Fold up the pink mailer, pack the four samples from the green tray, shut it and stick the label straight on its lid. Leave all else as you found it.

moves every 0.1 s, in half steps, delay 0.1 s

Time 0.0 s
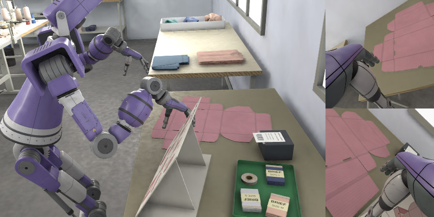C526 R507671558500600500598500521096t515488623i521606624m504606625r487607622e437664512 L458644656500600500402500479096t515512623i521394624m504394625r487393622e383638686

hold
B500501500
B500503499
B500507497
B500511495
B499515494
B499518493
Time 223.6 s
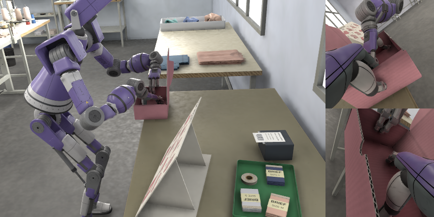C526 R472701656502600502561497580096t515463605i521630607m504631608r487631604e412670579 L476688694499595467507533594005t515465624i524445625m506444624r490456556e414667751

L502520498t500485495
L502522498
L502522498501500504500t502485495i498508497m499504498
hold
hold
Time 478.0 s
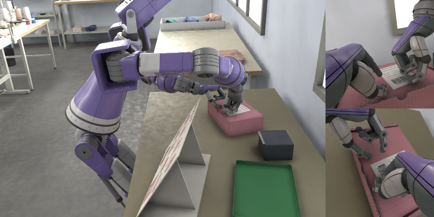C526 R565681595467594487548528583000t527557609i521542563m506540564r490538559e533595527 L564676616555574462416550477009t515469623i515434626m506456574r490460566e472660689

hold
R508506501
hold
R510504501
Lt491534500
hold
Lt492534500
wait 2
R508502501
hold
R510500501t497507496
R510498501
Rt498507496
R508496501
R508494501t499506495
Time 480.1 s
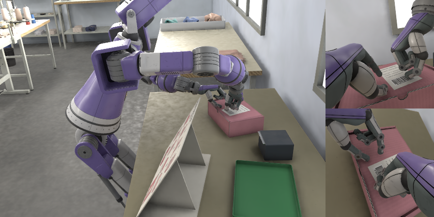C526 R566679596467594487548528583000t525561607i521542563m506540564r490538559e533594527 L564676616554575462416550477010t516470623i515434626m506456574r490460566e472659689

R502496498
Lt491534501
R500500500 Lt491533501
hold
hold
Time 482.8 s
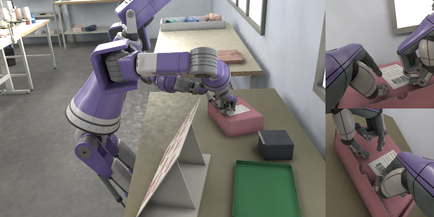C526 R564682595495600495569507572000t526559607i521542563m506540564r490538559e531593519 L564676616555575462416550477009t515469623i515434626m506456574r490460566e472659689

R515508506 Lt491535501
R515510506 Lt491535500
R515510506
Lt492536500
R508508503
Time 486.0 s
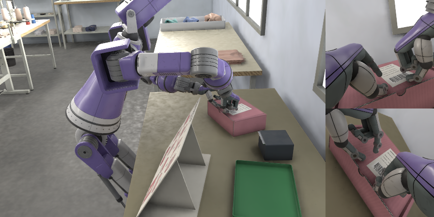C526 R567681596495600495569507572000t526560608i521542563m506540564r490538559e531593520 L564677616555575462416550477009t517469623i515434626m506456574r490460566e472659689

R499490492500498500500
R504490488500492500500 Lt493534501
R509494481500484500500e494492485
R514500474500478500500e491506475 Lt492534501
R518504468502472500500e488518466 Lt492535501
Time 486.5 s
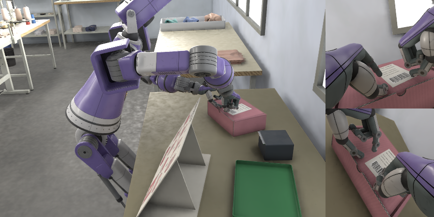C526 R567679592496600494563507577000t526561607i521542563m506540564r490538559e530591517 L564677616554575462416550477010t517469623i515434626m506456574r490460566e472659689

R520504468502472498500e490524470
R518504472502476498500
R513504480502480498500 Lt492535500
R508510489
R505512495500496500500
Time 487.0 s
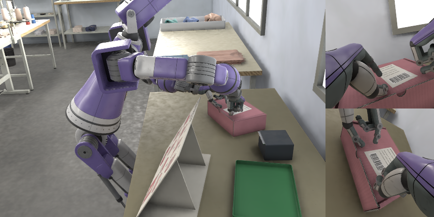C526 R571680585498600496546505589000t526561607i521542563m506540564r490538559e527596510 L564676616555575462416550477010t516470623i515434626m506456574r490460566e472659689

R502514500 Lt491535500
R502512500
R502508502
R503504504 Lt491534500
R505504507
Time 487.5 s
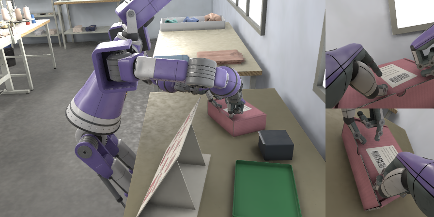C526 R572682585498600496545505589000t526561607i521542563m506540564r490538559e528599510 L564676616555575462416550477010t516470623i515434626m506456574r490460566e472659689

R505504509
R505504509
R505504509
R505504509
R505504509
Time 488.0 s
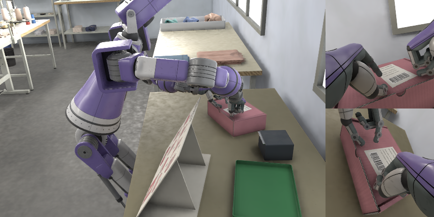C526 R573682587498600496545505589000t526561606i521542563m506540564r490538559e528599512 L564676616555575462416550477010t516470623i515434626m506456574r490460566e472659689

R507504511
R507504511
R506506513
R506508513
R507508511
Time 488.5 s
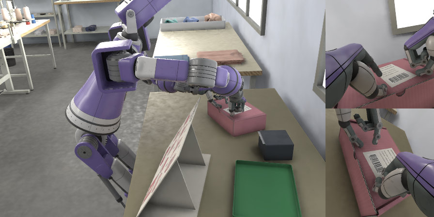C526 R574682589498600496545504589000t526558608i521542563m506540564r490538559e529600513 L564676616555575462416550478010t514470623i515434626m506456574r490460566e472659689

hold
Lt493534501
Lt494534501
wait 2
R501506506498502500500 Lt495534501
R499506504498504500500e503486508 L499528496
R498504502498508502500 L499530496
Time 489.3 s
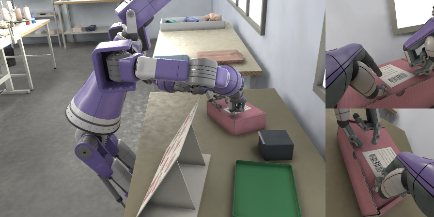C526 R574682589498600496545505589000t526558608i521542563m506540564r490538559e529600514 L564676616555575462416550478010t514470623i515434626m506456574r490460566e472659689

R496502497498510502500 L497532496t495533501
R495500495498512502500 L499534496
R495498495500512500500e495492489 Lt495534501
R494498497500508500500
R494500497498506500500e497506492
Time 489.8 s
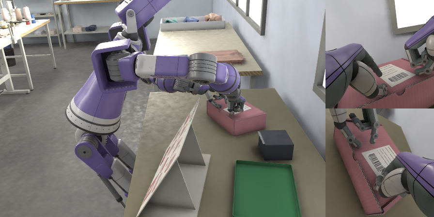C526 R572681589497600495553505585000t525561607i521542563m506540564r490538559e529596514 L564677616555575462416550478009t516469623i515434626m506456574r490460566e472659690

R494500503
R493504507
R497504508
R499506506 Lt493535501
R503506504
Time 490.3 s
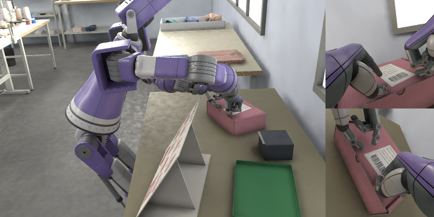C526 R570681589497600495555506583000t525561607i521542563m506540564r490538559e529597513 L564677616554575462416550478009t516469623i515434626m506456574r490460566e472659690

R507506505
R509504505 Lt493536501
R509502505
R510502503
R511502506
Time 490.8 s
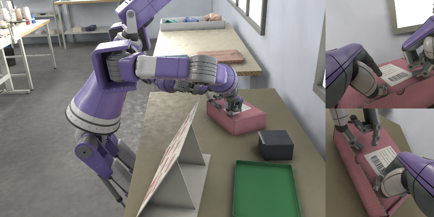C526 R571682591497600495555506583000t526560607i521542564m506540564r490538559e529598514 L564677616554575462416550478009t516468623i515434626m506456574r490460566e472659690

R513504506
R513504506 Lt494537501
hold
hold
Lt494538501
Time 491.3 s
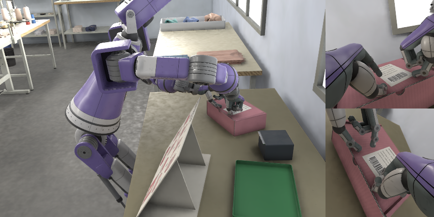C526 R572682591497600495555506583000t527557609i521542563m506540564r490538559e530598515 L564677616555574462416550478008t515468623i515434626m506456574r490460566e472659689

Rt499506497
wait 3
R510504503 Lt495539501
hold
R509502505
R509500505
R511500506
R512498504t499507495
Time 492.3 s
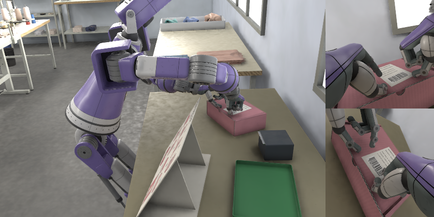C526 R572681592497600495555506583000t528556610i521542563m506540564r490538559e530598516 L564677616555574462416550478008t516468623i515434626m506456574r490460566e472659690

R510498503 Lt495538500
R509496505t499507495
R507494505
R504496503 Lt495537501
R502496500t500501499 Lt494535501
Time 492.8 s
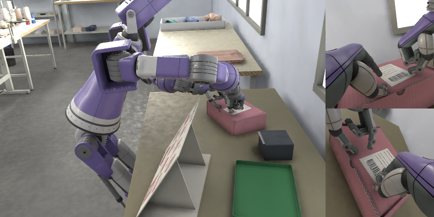C526 R573680593497600495555506583000t527561607i521542563m506540564r490538559e530597516 L564677616555575462416550478009t517469623i515434626m506456574r490460566e472659690

R502496500
R502498500
R502498500
Lt493536501
hold
